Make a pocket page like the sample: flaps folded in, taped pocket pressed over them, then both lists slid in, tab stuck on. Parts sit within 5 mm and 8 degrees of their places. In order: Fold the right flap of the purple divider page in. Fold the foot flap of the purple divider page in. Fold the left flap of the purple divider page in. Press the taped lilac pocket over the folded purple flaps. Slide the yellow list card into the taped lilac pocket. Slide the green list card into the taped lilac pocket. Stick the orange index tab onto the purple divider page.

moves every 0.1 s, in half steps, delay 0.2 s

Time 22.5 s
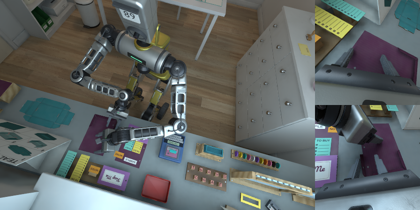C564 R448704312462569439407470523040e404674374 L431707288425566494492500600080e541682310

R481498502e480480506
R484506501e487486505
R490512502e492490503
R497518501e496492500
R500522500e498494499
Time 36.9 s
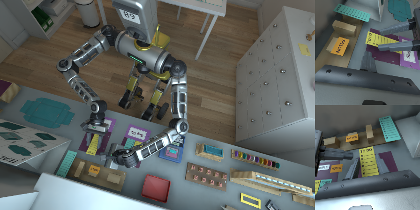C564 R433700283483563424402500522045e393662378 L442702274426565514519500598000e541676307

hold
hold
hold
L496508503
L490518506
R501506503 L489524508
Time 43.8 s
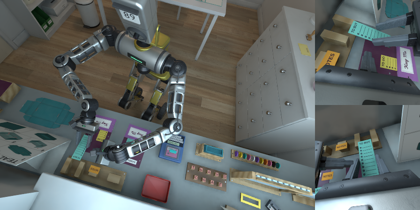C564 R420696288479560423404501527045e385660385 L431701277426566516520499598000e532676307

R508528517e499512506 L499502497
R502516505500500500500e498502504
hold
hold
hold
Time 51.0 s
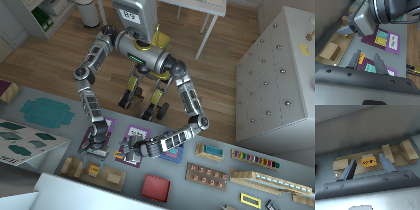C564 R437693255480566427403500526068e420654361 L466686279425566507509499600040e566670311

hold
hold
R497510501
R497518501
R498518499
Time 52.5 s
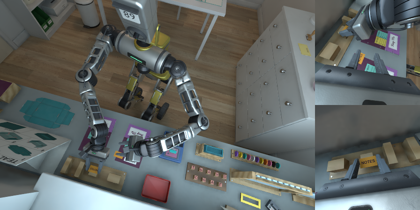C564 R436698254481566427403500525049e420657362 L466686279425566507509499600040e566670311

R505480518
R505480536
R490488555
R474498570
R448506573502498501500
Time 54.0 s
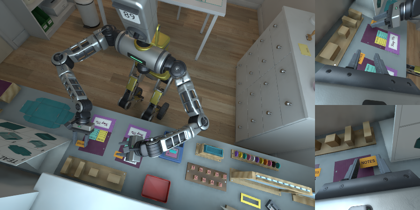C564 R412702286483566427402500522049e383659388 L466686279425566507509499600040e566671311

hold
R500510500
R500518500501500498500
R500520500
R500514500
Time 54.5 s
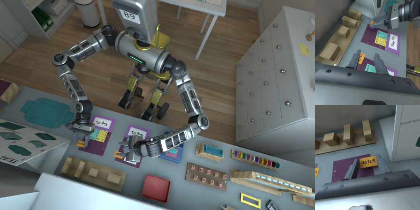C564 R412705286483566427402500522049e384660388 L466686279425566507509499600040e566671311

R500510500
R500504500500500500508
hold
hold
hold
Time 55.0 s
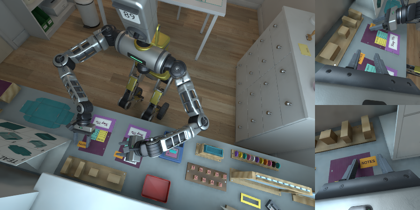C564 R412707286483566427403500522057e384661388 L466686279425566507509499600040e566671311

R500498500
R500490500
R500482500
hold
R500496500
hold
R500498500500500500460
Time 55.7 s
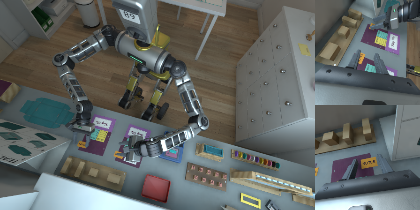C564 R412705286484566427402500522057e384660388 L466686279425566507509499600040e566671311

R500500500500500500460
R500500500500500500460
R500500500500500500478
hold
hold
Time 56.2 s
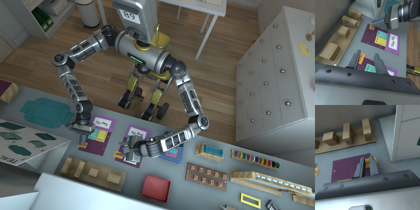C564 R412704286483566427403500522000e384660388 L466686279425566507509499600040e566671311

R503504499
R508512497497502501500
R508520497
R505522498500500500500
R502518501
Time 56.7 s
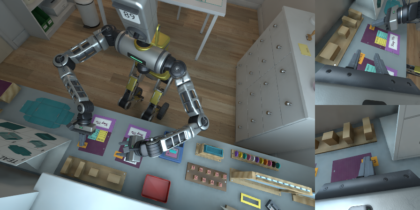C564 R413707286483565426403500523000e385662387 L466686279425566507509499600040e566671311

hold
hold
hold
R499508502
R498494504e499488497
R497468505e492472503
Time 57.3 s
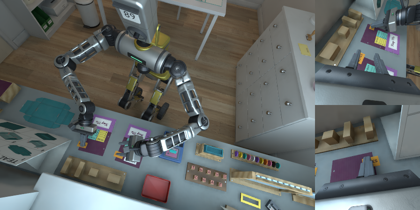C564 R413707285483564425403500523000e385663387 L466686279425566507509499600040e566671311

R497438512500498500500
R493424530
R486418549500496500540
R484420563498494499540
R483428569498494499540e460460565
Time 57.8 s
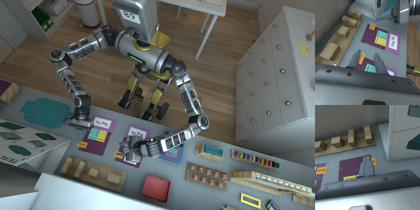C564 R412693291484565426402500522000e381656390 L466686279425566508509499600040e566670311

R484440563500494500520
R487452551499494502500
R492466536
R494480522
R498492508
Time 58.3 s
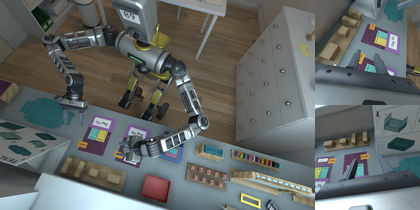C564 R408676307487564424401500516060e373647406 L466686279425566508509499600040e566671311

R499498502
hold
hold
hold
hold
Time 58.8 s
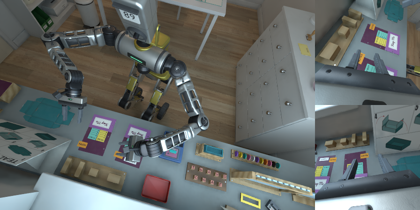C564 R408674309487564424401500516060e372645408 L466686279425566507509499600040e566671311

hold
hold
hold
hold
hold
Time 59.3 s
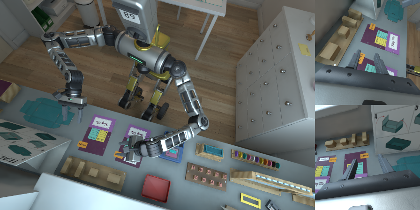C564 R408674309487564424401500516060e372645408 L466686279425566507509499600040e566671311

done
